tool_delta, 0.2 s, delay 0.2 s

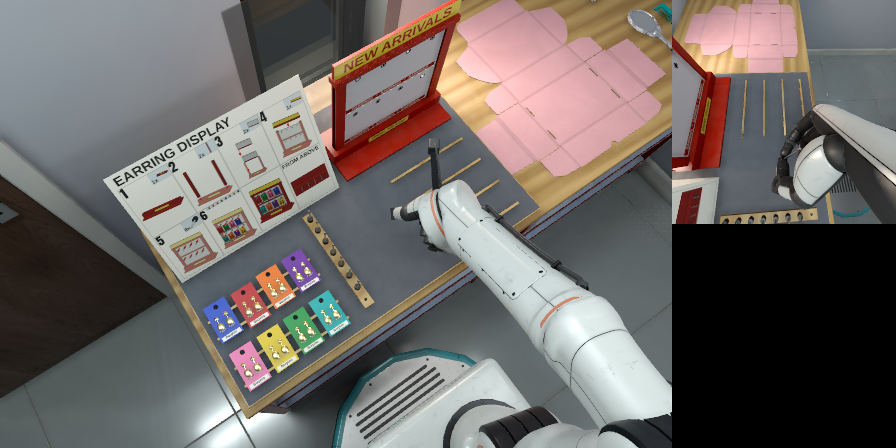R 149 941 385, -53 80 27, 85 51 15, 0, tips 24 49 154, 26 77 157, 9 64 89, -15 60 80, -31 59 72. Base. Camera 1096, 0 93 36, 100 0 0

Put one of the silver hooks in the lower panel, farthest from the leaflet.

R592536500523523525501t504521490i504481489m500500500r500501499l501500500 B500500500
